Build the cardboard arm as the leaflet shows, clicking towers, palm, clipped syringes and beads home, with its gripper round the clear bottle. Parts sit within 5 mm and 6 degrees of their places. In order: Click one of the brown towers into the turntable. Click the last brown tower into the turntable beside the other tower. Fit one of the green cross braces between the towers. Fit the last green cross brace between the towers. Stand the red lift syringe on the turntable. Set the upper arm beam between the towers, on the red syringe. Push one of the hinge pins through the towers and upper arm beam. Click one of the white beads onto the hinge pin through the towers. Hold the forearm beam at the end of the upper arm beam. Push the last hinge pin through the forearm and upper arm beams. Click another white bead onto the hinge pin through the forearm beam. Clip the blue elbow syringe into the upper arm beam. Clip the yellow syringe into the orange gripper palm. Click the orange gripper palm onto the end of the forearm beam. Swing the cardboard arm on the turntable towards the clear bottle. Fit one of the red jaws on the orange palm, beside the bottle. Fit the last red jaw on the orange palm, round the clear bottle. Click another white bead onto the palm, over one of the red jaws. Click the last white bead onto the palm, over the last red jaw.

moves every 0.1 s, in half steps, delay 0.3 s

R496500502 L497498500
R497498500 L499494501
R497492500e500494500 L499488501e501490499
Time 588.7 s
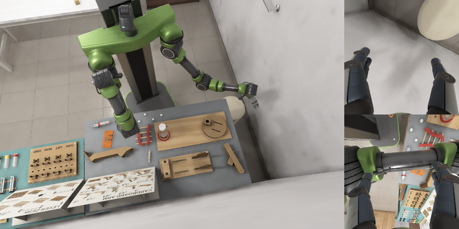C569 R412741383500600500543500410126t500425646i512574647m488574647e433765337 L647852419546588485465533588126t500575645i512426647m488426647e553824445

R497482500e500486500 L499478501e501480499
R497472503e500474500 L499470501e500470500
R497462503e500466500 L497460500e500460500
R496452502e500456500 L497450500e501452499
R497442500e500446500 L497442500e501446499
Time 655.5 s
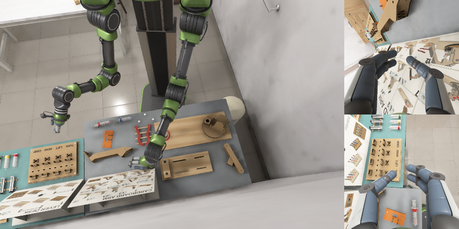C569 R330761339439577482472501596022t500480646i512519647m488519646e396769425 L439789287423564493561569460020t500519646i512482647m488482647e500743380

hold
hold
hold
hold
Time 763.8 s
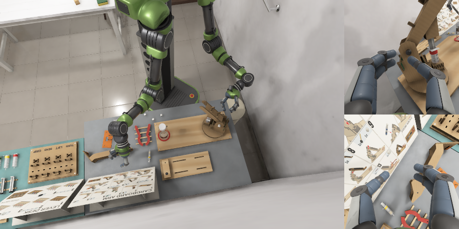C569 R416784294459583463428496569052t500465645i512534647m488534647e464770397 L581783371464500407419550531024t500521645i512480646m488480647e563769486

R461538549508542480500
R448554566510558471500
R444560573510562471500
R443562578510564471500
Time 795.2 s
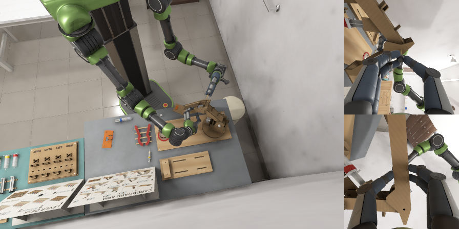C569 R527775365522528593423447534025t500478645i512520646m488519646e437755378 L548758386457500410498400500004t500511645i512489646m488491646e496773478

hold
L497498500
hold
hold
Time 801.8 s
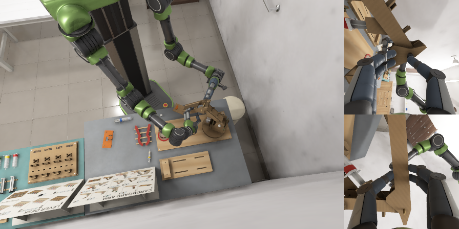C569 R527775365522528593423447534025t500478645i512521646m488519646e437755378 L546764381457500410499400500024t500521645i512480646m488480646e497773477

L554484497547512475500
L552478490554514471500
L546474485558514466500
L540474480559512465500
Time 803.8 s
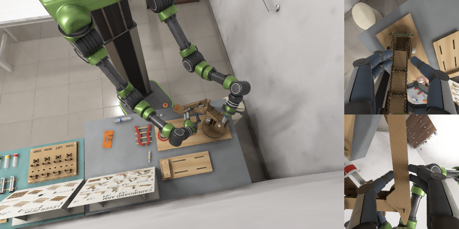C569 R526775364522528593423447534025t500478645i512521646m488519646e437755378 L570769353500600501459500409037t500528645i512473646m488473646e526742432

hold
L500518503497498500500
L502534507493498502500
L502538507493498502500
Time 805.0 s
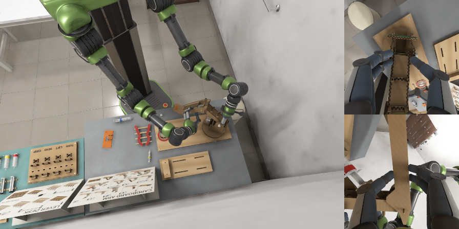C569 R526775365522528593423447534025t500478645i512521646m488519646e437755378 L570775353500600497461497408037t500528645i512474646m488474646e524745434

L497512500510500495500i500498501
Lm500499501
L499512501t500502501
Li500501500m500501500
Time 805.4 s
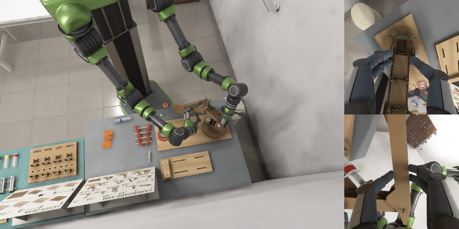C569 R526775365522528593423447534025t500478645i512521646m488519646e437755378 L570775353501600500460501408037t500527645i512473646m488473646e524745433

Lt500503502
Lt500504502
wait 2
R503500500498500496500 Lt500505502
R504502498495500493500
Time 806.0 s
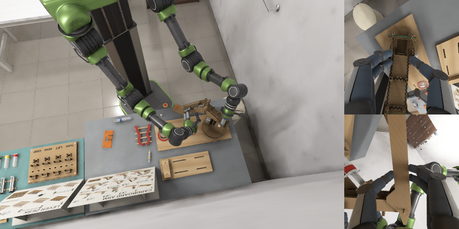C569 R526775365522528593423447534025t500478645i512521646m488519646e437755378 L570775353502600502460502408036t500526645i512473647m488473647e524744433

Lt500506502
R501502499498500496500 Lt500506501
R500500500
Ri500475490m500477490 Lt500506501
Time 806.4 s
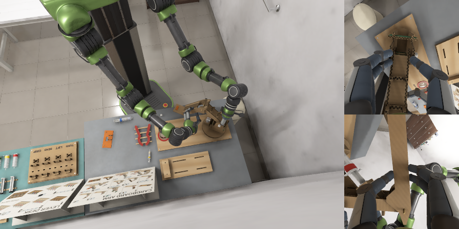C569 R527776365523529593421449535025t500478645i512521646m488519646e437755378 L570775353502600501460502408036t500526646i512473647m488473647e524744433

hold
Lt500507502
hold
Rt500516494i500487496m500488496 L500508503
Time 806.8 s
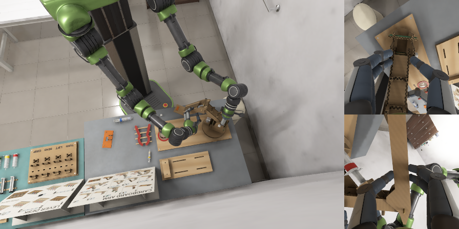C569 R527776365523528593421450535025t500478645i512521646m488519646e437755378 L570775353502600502460502408037t500527645i512473647m488473647e524744433

Rt500501500i500499500m500499500 L499500504500500500500
Rt500499500i500501500m500501500 L499484504499500501500
Rt500497500i500502500m500502500 L497464503496500502500t500507501
Rt500497500i500503500m500503500 L499452507488500508500t500501500
Rt500492500i500509500m500508500 L498458517471500517500t500496499
R494494495t500491500i500511499m500512500 L501472528457500526500t500495499
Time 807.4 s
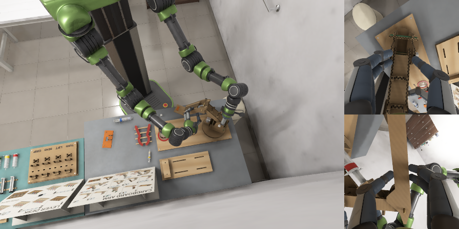C569 R527776364523528593421450535030t500475645i512523647m488522646e437755378 L570773353501600501460501408043t500533647i512473647m488473647e524744433

R492490476m500509500 L505482539448500531500t500496499
R487480455497502500500t500496500i500504500 L505484545444500532500
R481466434493506502500m500502500 L499486548441498533500
R474440422480514504500 L491488551441498533500
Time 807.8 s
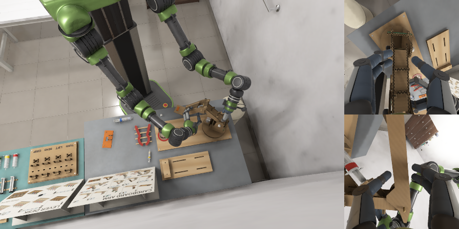C569 R527775363524528593421450535049t500467645i512533646m488532646e437755377 L570767356489597480461477411039t500529646i512473647m488473647e526749441

R468414417466524504500 L483488555441496533500
R458396424454530506500 L474490558442494534500
R452388434448536507500 L467492560441492535500
R442396450445540510500 L459496557442490537500
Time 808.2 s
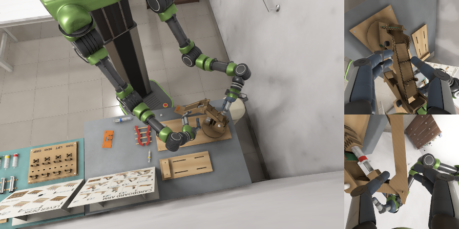C569 R523767350529538588425453545051t500465645i512534647m488533646e436753372 L569765364472581448470442425038t500529646i512473647m488473647e524758455

R432410465447542511500 L452500556442490537500
R420436487448544515500 L443504554444488538500
R406468512454546521500 L434506551445486539500
R398502535463548523500 L427508550447484541500
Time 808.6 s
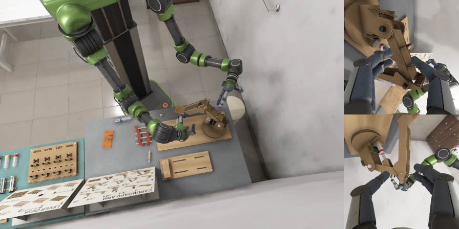C569 R515750340544564563440468574051t500465645i512534647m488534646e432755373 L563763373462552424488415448038t500529646i512473647m488473647e513767468

R394534555471546525500 L420508549448484539500
R397558566480540528500 L428506540459486533500
R400574571487534529500 L453506525474490522500
R406582571492530530500
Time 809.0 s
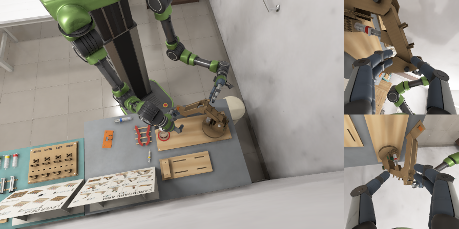C569 R499748343549581532467483593051t500465645i512534647m488534646e425763384 L551763381461517409512403477038t500529646i512473647m488473647e495773478

R413586569494526530500
R418586566496522529500
R421584563497520527500
R419584562496518526500 L499498501
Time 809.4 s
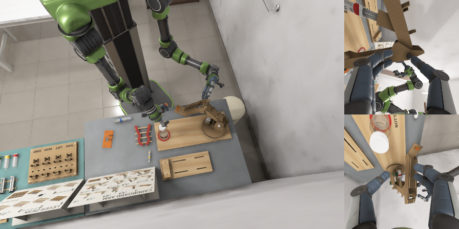C569 R482761354540590517488486598052t500465645i512534647m488534646e414772401 L546764384465503406522403489038t500529646i512473647m488473647e488775483

R418586561494518527500
R415592561493516529500
R415598558493514529500
R416604554491510527500
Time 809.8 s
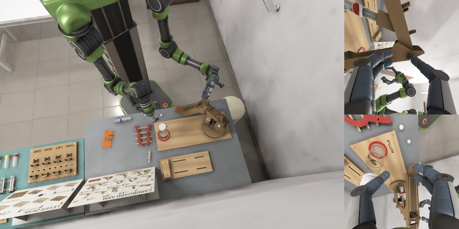C569 R469776364528596511502488599052t500465645i512534647m488534646e399775414 L546764384465502407522403489038t500529646i512473647m488473647e488775483

R419608551491506527500
R423612549490504526500
R427614547490500523500
R441596538492498517500
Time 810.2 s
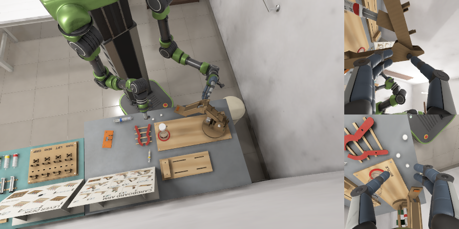C569 R454794373512599505510494599052t500465645i512534647m488534646e380774425 L546764384465502407522403489038t500529646i512473647m488473647e488775482

R463560523496498510500
hold
hold
hold
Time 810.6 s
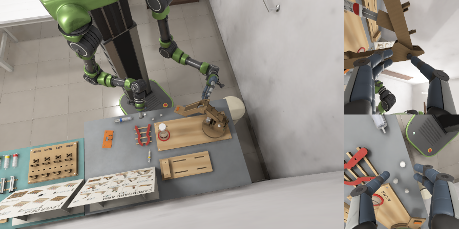C569 R444810379501600500510500599052t500465645i512534647m488534646e367770429 L546764384465503407522403489038t500529646i512473647m488473647e488775482

hold
B500501500
B501506498
B502511496
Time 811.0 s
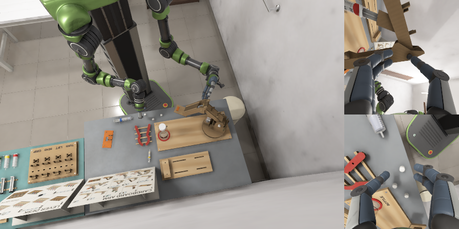C569 R443811380500600500510500599052t500465645i512534647m488534646e366770429 L546764384465503407522403489038t500529646i512473647m488473647e488775482

B502512496
hold
hold
hold
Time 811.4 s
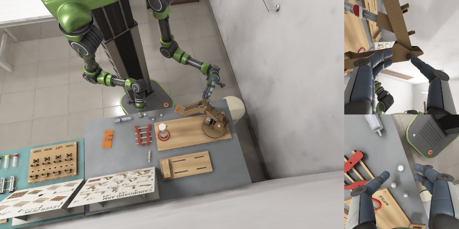C569 R446811381500600500511500599052t500465645i512534647m488534646e369770431 L548764384464503407522403489038t500529646i512473647m488473647e491775484

hold
hold
hold
hold
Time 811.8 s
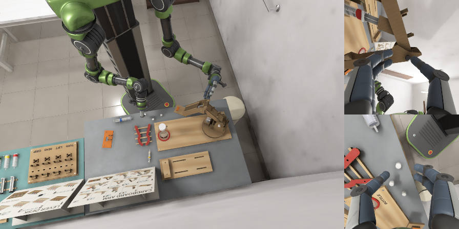C569 R446811381500600500511500599052t500465645i512534647m488534646e369770431 L548764385464503407522403489038t500529646i512473647m488473647e492775484

hold
hold
hold
Rt500506500i500493500m500494500
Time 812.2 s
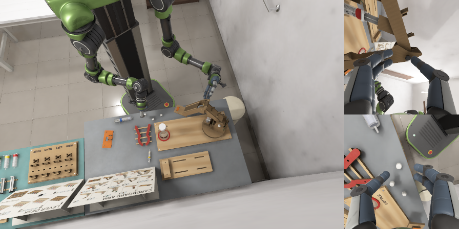C569 R446811381500600500511500599052t500465645i512534647m488534646e369770431 L549764385464502407522403489038t500529646i512473647m488473647e491775484

R500500503t500512500i500488500m500488500
Ri500488500
Rt500507498i500494498m500495499
Rt500502500i500497499m500498500
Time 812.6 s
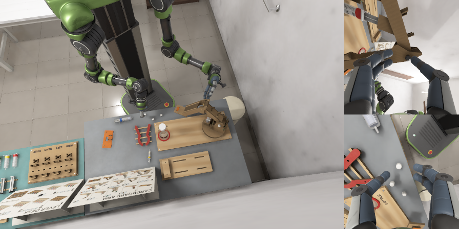C569 R446811381500600500511500599046t500468645i512531647m488531646e369770431 L548764385464503407522403489038t500529646i512473647m488473647e491775484

Rt500506499i500494499m500495499
Rt500515495i500488497m500488497
Rt500501500i500499500m500498500
Rt500495502i500504501m500503501
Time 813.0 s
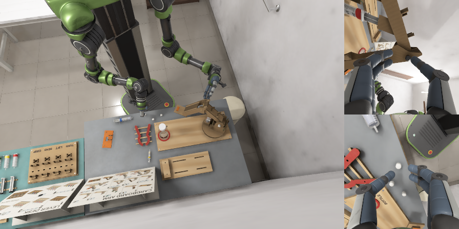C569 R446811382500600500511500599028t500477645i512522646m488523646e369770431 L549764385464503407522403489038t500529646i512473647m488473647e491775484

Rm500505502
hold
hold
R498520493
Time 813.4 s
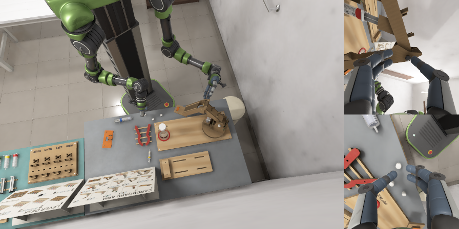C569 R446811382500600500511500599024t500479645i512520646m488520646e369770431 L549764385464503407522403489038t500529646i512473647m488473647e491775484

R496538486500498500500
R496548483500496500500
R498544487
R498536493
R499528499
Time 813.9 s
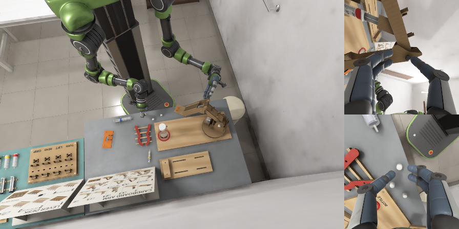C569 R446815380500600500511500599026t500478645i512521646m488521646e370770432 L549764385464503407522403489038t500529646i512473647m488473647e491775484

hold
R499508501
hold
hold
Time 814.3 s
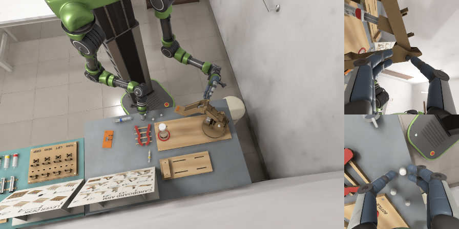C569 R446821379500600500510500600026t500478645i512521646m488521646e370770433 L549764385464503407522403489038t500529646i512473647m488473647e491775484

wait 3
Rt500504500i500496500m500496500
hold
Rm500496500
Rt500504500i500496500m500496500
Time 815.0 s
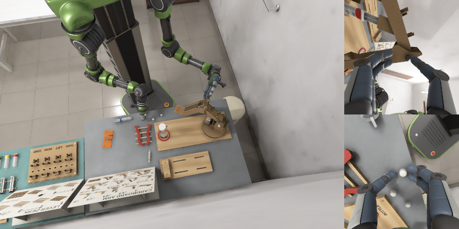C569 R446822379500600500510500600026t500478645i512521646m488521646e370770433 L548764385464503407522403489038t500529646i512473647m488473647e491775484

Rt500504500i500496500m500496500
Rt500504500m500496500
Rt500505500i500496500m500496500
Rt500505500i500496500m500496500
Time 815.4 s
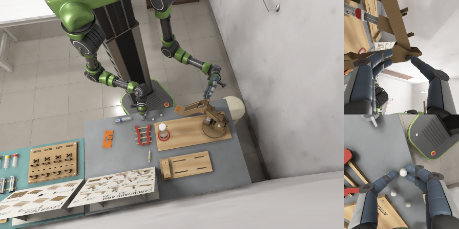C569 R446822378500600500510500600017t500481645i512515646m488516646e370770433 L549764385464503407522403489038t500529646i512473647m488473647e491775484

Rt500505500i500496500m500496500
Rt500505500i500496500m500495500
Rt500501500i500496500m500495500
Rt500502499i500499500m500499500
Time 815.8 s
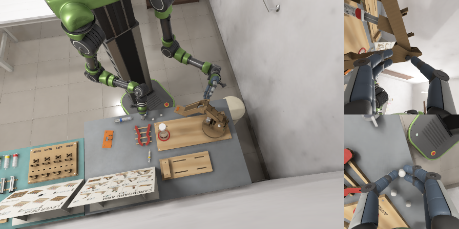C569 R446821378500600499510501600010t500485646i512511646m488511646e370770433 L549764385464503407522403489038t500529646i512473647m488473647e491775484

Rt500506498i500498499m500498499
Rt500510496i500496497m500496497
Rt500512495i500494497m500494497
Rt500510496
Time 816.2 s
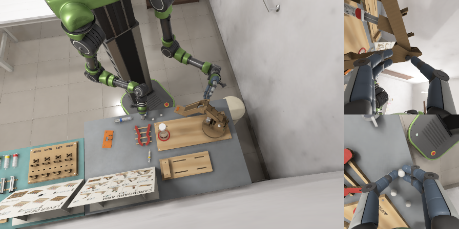C569 R446821378500600499510501600008t500485646i512510647m488509647e370770433 L549764385464503407522403489038t500529646i512473647m488473647e491775484

Ri500493498
Rm500494498
hold
hold
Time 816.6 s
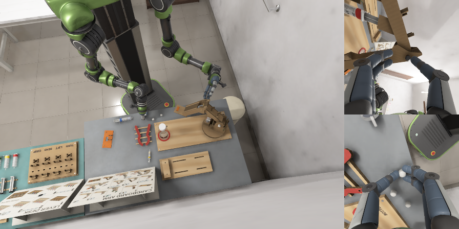C569 R446822379500600500510500600005t500487644i512510646m488509646e370770433 L549764385464503407522403489038t500529646i512473647m488473647e491775484

R501476501 L492496515497504503500t500495500i500506500m500506500
R510450501503500497500 L487494523496506504500
R542426495509500490500 L488494522t500495500i500506500m500506500
R573418491516498482500t500507498i500492497m500493497 Lt500498500i500502500m500502500
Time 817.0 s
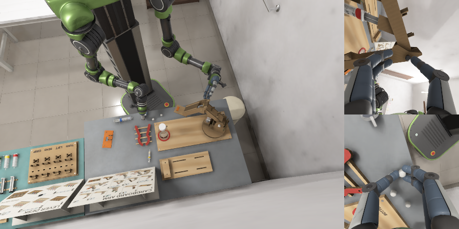C569 R446821379500600500510500600005t500488644i512510646m488509646e370770433 L548764385463502407523403489036t500528646i512474647m488474647e491775484

R597418483520496478500 L497496506t500495499i500504499m500504499
R608420476521494473500 Lt500498499i500502499m500502499
R610422471521492473500 Lt500499500i500501500m500501500
R610424465523488472500 Li500499500m500499500
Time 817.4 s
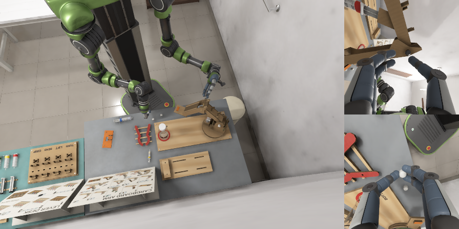C569 R457808377508599508509492599004t500488645i512509646m488509646e379773429 L547763388461500408524403490026t500522645i512480647m488480647e490775485

R610426459523486472500
R608430452523486472500
R606432445521484473500
R605436441521484473500
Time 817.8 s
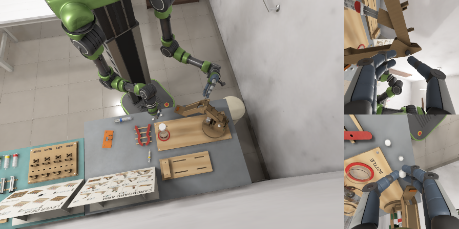C569 R476796372523595522500478597004t500488645i512509646m488509646e398775420 L547763388461500408524403490024t500521645i512480646m488480646e490775485

R600438437524482473500
R597440434527482473500
R593442433533480473500
R592446435538480473500
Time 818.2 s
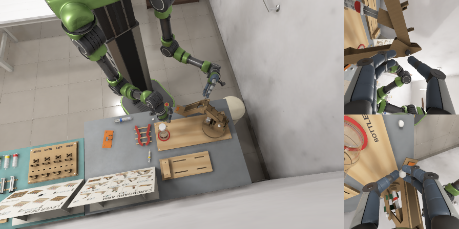C569 R495785363534587537487466593004t500488645i512509646m488509646e415772406 L547763388461500408524403490024t500522645i512480646m488480646e490775485

R588450439545478471500
R584450446549478469500
R576452458554480468500
R567454471556482468500
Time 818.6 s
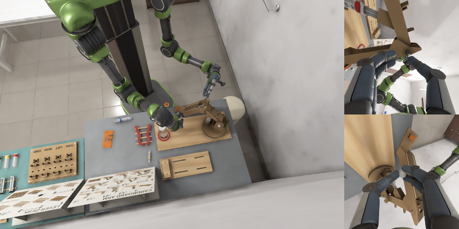C569 R512775352540570559469450581004t500488645i512509646m488509646e429764389 L547763388461500408524403490024t500522645i512480646m488480646e490775485

R560456484559484467500
R554456495561486469500
R548456501561490469500
R540460504558494472500
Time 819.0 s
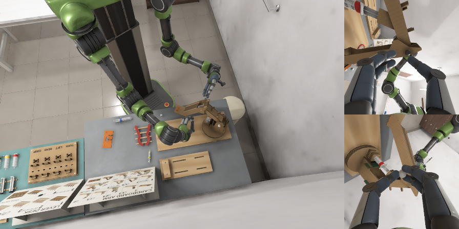C569 R524767347541539582450434556004t500488645i512509646m488509646e437753374 L547763388461500408524403490024t500522645i512480646m488480646e490775485

R524472503540496480500
R511484502521500489500
hold
hold
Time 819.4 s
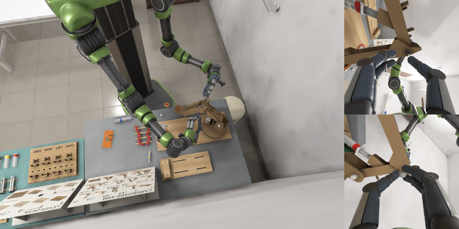C569 R532759347539503592436429530004t500488645i512509646m488509646e442745367 L547763388461500408524403490024t500522645i512480646m488480646e490775485

hold
hold
L499500501
hold
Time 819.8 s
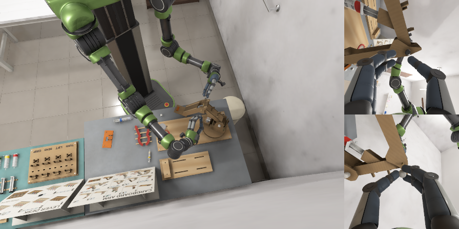C569 R532758347540500592435429528004t500488645i512509646m488509646e442745367 L547763388461500408524403490024t500522645i512480646m488480646e490775485

R497500503
hold
Ri500492496
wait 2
B500497502
B500490505
R496498502 B501485507
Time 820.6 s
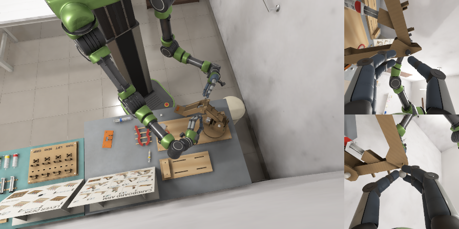C569 R532759347540500592435429528004t500488645i512508646m488509646e442745367 L547763388461500408524403490024t500522645i512480646m488480646e490775485

B501489506
hold
hold
hold
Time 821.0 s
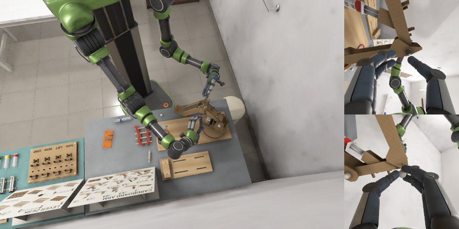C569 R531758346538500592435429527004t500488645i512508646m488509646e440745364 L545763387463500407524403490024t500522645i512480646m488480646e486775483

hold
hold
hold
hold
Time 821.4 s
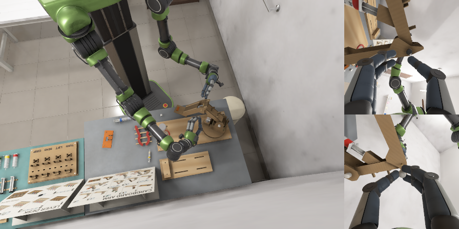C569 R531759346538500592435429527004t500488645i512508646m488509646e441745364 L545763387463500407524403490024t500522645i512480646m488480646e486775483

hold
hold
R503498503 L501498501
R504498501500498500500 L503498500
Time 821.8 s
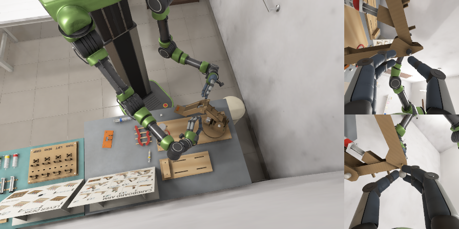C569 R531759346538500592435429527004t500488645i512508646m488509646e440745364 L545763387463500407524403490024t500522645i512480646m488480646e486775483

hold
hold
hold
hold
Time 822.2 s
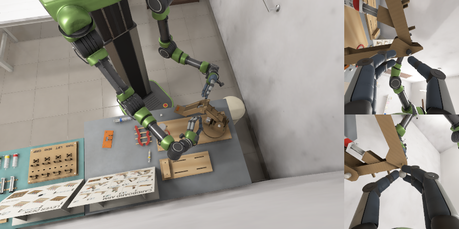C569 R531759346538500593435429527004t500488645i512508646m488509646e441744364 L545763387463500407524403490024t500522645i512480646m488480646e487775483

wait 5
R497496500
hold
hold
hold
